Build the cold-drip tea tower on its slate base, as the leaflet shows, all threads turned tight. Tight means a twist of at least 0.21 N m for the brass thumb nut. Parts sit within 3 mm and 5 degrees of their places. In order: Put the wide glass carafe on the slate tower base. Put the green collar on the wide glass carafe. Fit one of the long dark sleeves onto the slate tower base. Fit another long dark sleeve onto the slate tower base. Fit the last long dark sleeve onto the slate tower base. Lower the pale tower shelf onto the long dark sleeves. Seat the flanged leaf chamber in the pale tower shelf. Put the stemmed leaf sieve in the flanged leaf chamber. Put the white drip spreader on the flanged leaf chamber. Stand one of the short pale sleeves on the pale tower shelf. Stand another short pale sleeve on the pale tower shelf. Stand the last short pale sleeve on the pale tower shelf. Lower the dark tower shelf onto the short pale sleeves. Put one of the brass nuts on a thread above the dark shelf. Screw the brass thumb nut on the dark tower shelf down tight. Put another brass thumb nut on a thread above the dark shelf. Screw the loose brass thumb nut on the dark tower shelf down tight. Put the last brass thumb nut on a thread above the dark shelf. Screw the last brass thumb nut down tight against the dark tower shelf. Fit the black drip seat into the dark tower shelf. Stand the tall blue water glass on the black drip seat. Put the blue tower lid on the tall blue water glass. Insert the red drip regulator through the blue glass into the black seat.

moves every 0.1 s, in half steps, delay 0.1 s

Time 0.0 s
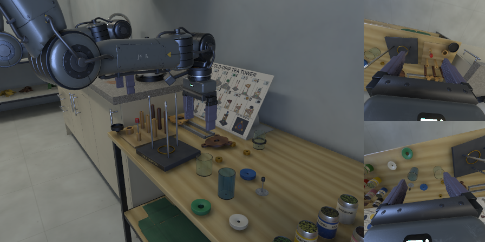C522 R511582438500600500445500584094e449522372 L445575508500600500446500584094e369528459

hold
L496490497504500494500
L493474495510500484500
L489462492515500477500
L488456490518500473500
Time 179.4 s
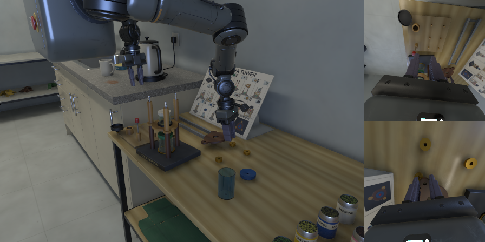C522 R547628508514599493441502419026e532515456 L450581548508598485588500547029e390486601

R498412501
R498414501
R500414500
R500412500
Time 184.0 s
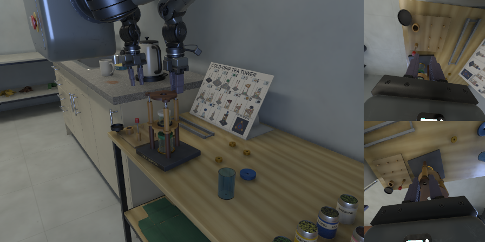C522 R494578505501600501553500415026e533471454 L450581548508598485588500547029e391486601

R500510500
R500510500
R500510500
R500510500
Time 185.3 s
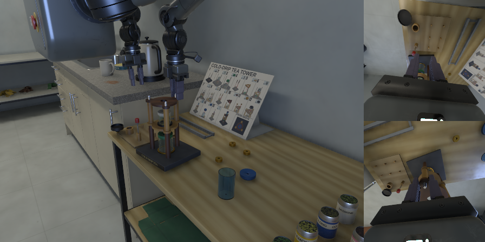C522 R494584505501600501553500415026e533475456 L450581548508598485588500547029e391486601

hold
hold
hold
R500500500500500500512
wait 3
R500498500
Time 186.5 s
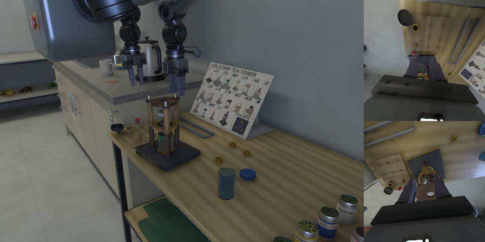C522 R495575505501600501553501415046e533470453 L450581548508598485588500547029e391486601

R523458484500486500500
R533492477500472500500
R543522470498464501500
R550542467497464499500e518510469
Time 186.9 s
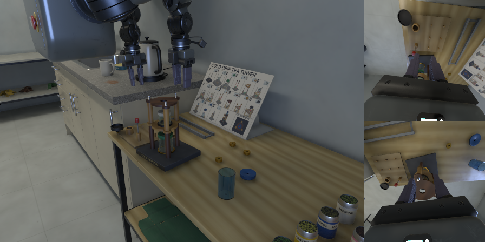C522 R502572500501600501568500427046e536467445 L450581548508598485588500547029e391486601

R555552467499464498500e518516469
R555554467500462500500e521522465
R556554464500462500500e519522466
R556552464500464500500
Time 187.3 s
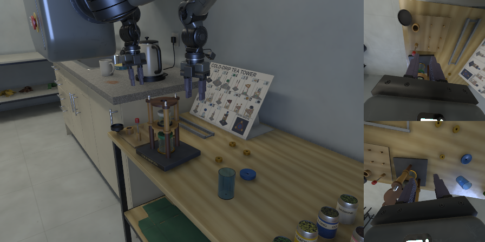C522 R514584492501600501586500449046e540471438 L450581548508598485588500547029e391486601

R552554466500464500500
R549556467499462498500e518542469
R542558473499462498500e522564463
R538562477500464500500e518574464
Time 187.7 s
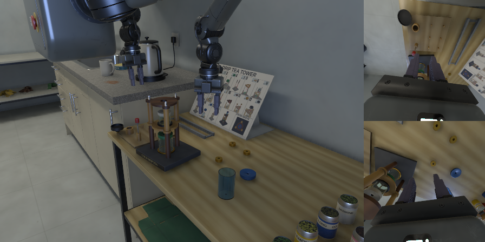C522 R525596485501600500597499475046e544481431 L450581548508598485588500547029e391486601

R532568480500474500500e515580466
R529576482500486500500e510584471 Le502496499
R521580488e502574486
R514584491e497574490
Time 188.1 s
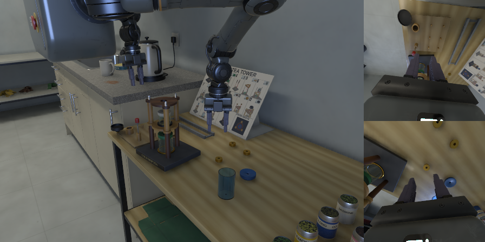C522 R531613481500600500599500487046e546498425 L450581548508598485588500547029e391486601

R509574496e494566496
R503564496
R500536500
R501512502
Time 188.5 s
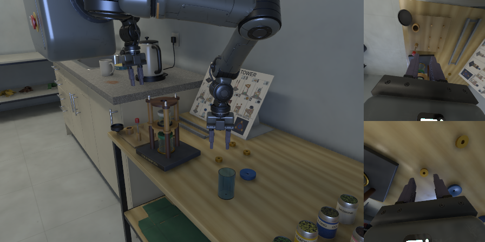C522 R532626481500600500599500487046e545509425 L450581548508598485588500547029e391485601

hold
hold
hold
R500516500
R500534500
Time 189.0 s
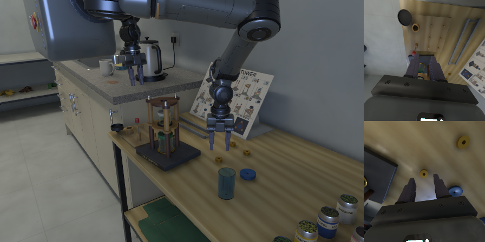C522 R532626481500600500599500487046e545509425 L450581548508598485588500547029e391485601

R497542499
R497542499
R500540500
R500532500
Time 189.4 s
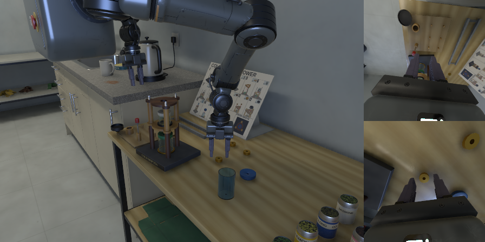C522 R532636481500600500599500487046e543516428 L450581548508598485588500547029e391485601

R500518500
hold
hold
R500500500500498500476
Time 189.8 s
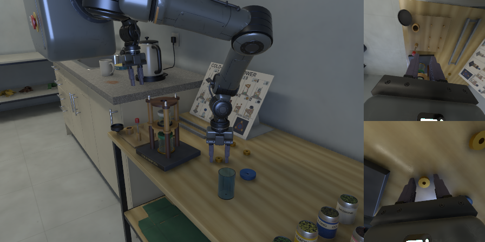C522 R532639481500600500599500487046e542517428 L450581548508598485588500547029e391485601

hold
hold
hold
hold
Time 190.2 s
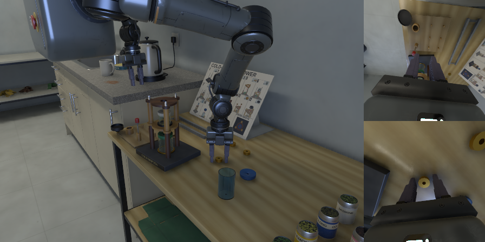C522 R532639481500600500599500488028e542517428 L450581548508598485588500547029e391485601

hold
hold
R500500500500502500495
hold
hold
